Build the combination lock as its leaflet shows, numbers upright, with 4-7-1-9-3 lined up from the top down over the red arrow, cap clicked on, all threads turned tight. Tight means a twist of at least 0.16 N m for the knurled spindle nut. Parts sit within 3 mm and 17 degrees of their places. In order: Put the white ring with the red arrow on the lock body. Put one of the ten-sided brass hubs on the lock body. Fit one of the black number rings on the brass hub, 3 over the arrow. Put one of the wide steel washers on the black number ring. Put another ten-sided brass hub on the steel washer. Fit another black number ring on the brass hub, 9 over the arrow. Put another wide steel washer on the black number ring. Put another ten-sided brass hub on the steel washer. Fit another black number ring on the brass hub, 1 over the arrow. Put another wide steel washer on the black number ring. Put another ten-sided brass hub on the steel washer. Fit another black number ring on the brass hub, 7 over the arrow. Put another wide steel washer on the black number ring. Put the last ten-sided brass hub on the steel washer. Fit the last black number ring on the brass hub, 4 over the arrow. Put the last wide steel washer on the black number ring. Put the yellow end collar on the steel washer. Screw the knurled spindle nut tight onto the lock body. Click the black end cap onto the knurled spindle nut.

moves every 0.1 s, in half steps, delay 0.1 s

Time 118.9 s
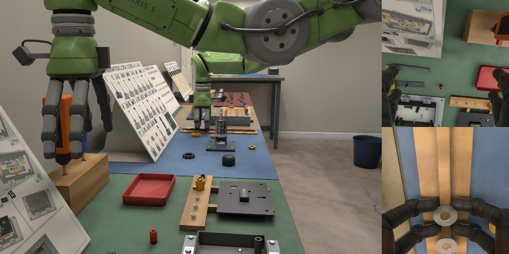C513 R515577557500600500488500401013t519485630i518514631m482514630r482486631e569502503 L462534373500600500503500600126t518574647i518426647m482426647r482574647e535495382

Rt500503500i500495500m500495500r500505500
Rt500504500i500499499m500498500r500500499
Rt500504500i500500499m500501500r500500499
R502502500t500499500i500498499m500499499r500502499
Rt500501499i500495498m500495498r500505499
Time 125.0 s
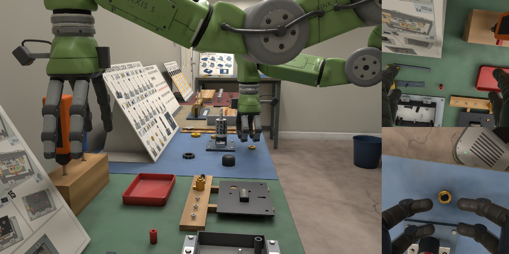C513 R547571497500600500504500400029t519478631i518522631m482522631r482478631e615513460 L462534372500600500503500600126t518574647i518426647m482426647r482574647e535496382

R500518502500504500500
R500528502
R500530500
R502524500
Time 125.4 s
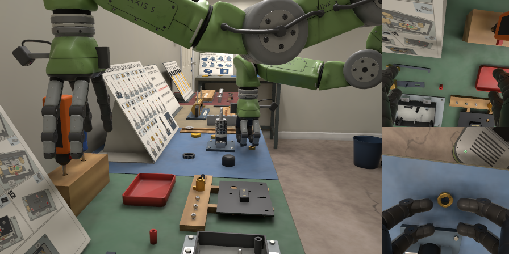C513 R547577497501600500502500400029t519478631i518523631m482522631r482478631e615515460 L462534372500600500503500600126t518574647i518426647m482426647r482574647e535496382

R502516500500502502500
R502508500
hold
hold
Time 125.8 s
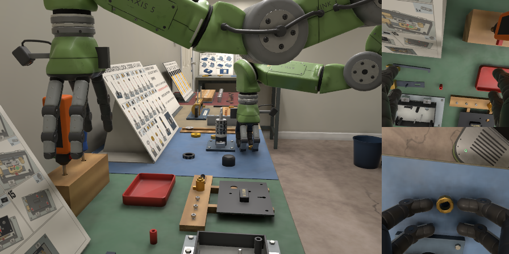C513 R547579497500600500501500400029t519478631i518522631m482522631r482478631e615516460 L462534372500600500503500600126t518574647i518426647m482426647r482574647e535496382

Rt500504500i500497500m500497500r500503500
R502500500t500506500i500495500m500495500r500505500
Ri500495500m500495500r500505500
Ri500495500m500495500r500505500
Rt500502500i500495500m500495500r500505500
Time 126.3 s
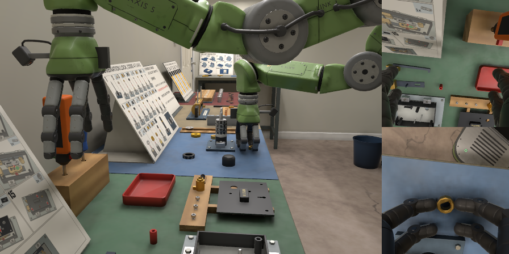C513 R547579497500600500501500400019t519483631i518518631m482518631r482482631e615516460 L462534372500600500503500600126t518574647i518426647m482426647r482574647e535496382

Rt500497500i500500499m500495500r500505500
Rm500495500r500505500
Ri500501499m500495500r500505500
Rm500495500r500505500
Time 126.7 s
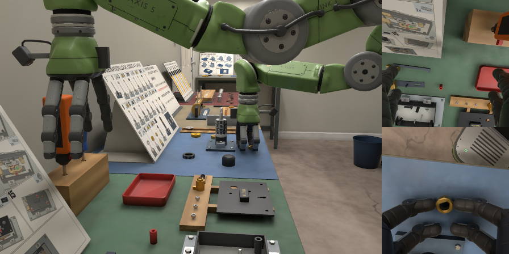C513 R547579497500600500501500400021t519480631i518518630m482512631r482488631e615516460 L462534372500600500503500600126t518574647i518426647m482426647r482574647e535496382

Rm500495500r500505500
Rm500495500r500505500
Rt500502499m500499499r500501499
Rt500505499i500496499m500497498r500503498
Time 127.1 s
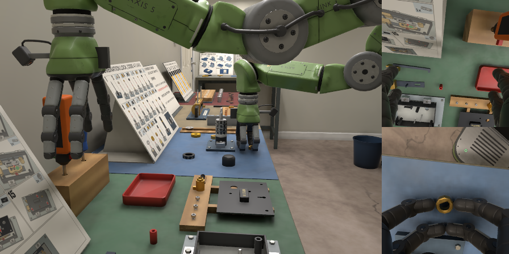C513 R547579497500600500501500400021t519480631i518518630m482507631r482493631e615516460 L462534372500600500503500600126t518574647i518426647m482426647r482574647e535496382

Rt500506498i500495498m500496497r500504497
hold
Ri500495499
R502498500
R498490502
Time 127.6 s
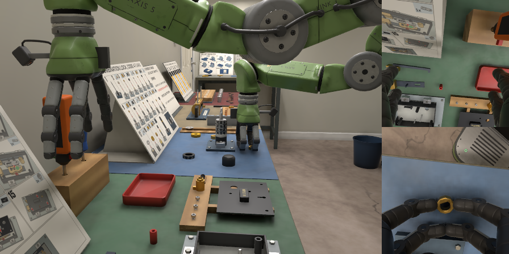C513 R547579497500600500501500400017t519484630i518517630m482506630r482494630e615516460 L462534372500600500503500600126t518574647i518426647m482426647r482574647e535496382

R494476503i500495498
R494456503500506500500
R494438503500514500500
R490424504500520500500
